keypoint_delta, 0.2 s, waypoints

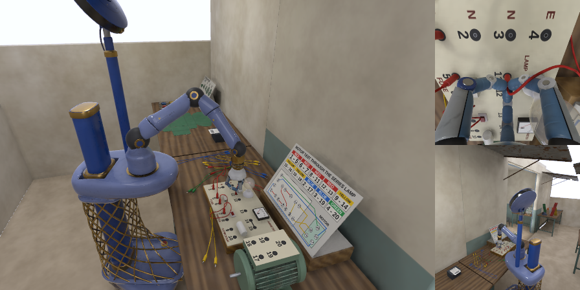R 106 834 1024, 0 100 0, 97 0 -23, 2, tips 0 -10 132, 8 5 132, -7 4 132. Base. Camera 909, 0 48 88, 100 -1 0

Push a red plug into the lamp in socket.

R501509500503500499494500501t500513491i482489485m517491485 B500500500
